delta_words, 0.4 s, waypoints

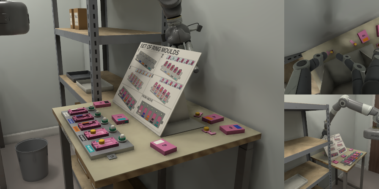R 175 199 1097, 24 96 10, 0 10 -99, 26, tips 0 -26 176, 30 125 157, 0 24 178, -30 125 157. Base. Camera 376, 0 28 96, 100 0 0

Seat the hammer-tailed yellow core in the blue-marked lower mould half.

R left 11 down 85 away 15 tipnear 2 cw 28 tipleft 11 open 1t500501500i500501500m500499500r500499500 B500500500
